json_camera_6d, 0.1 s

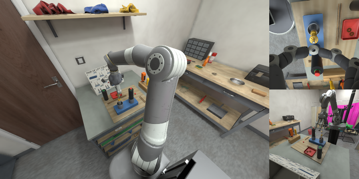R -145 9 766, 0 74 68, -41 -62 67, 19, tips 0 -23 159, 30 105 171, 0 19 160, -30 105 171. Camera 1658, 0 -74 -68
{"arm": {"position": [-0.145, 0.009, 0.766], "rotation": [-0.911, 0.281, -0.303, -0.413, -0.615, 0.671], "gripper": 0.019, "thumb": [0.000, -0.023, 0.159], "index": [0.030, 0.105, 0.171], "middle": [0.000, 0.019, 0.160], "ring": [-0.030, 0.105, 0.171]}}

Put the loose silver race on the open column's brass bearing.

{"arm": {"position": [-0.145, 0.013, 0.770], "rotation": [-0.911, 0.281, -0.303, -0.413, -0.614, 0.672], "gripper": 0.004, "thumb": [0.000, -0.021, 0.157], "index": [0.030, 0.106, 0.170], "middle": [0.000, 0.015, 0.158], "ring": [-0.030, 0.105, 0.171]}}
